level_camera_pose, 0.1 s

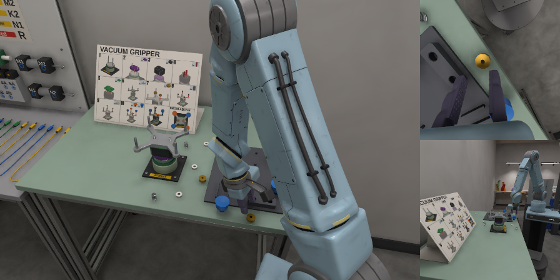R 103 598 462, 27 95 -17, -54 0 -84, 33. Base. Camera 651, 1 62 78, 100 -2 0
R526649365527595483446500416033 B500500500

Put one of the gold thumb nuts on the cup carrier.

R527653363528594481445500417033
